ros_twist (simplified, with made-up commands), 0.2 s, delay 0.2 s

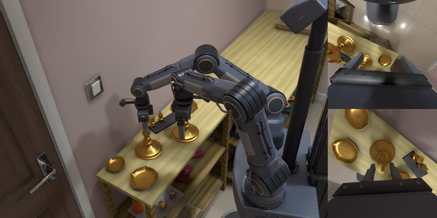R 599 -118 940, -1 0 -100, 31 -95 0, 42. L 375 26 1101, 0 0 -100, 0 100 0, 110. Base. Camera 157 971 1970, 24 -74 -62, -97 -24 -7

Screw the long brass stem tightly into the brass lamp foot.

right_twist: {linear: {x: -0.001, y: 0.006, z: 0.001}, angular: {x: 0.00, y: 0.00, z: 1.76}}
right_gripper: {position: 0.042}
left_twist: {linear: {x: 0.000, y: 0.000, z: 0.000}, angular: {x: 0.00, y: 0.00, z: 0.00}}
left_gripper: {position: 0.110}
cmd_vel: {linear: {x: 0.000, y: 0.000}, angular: {z: 0.00}}
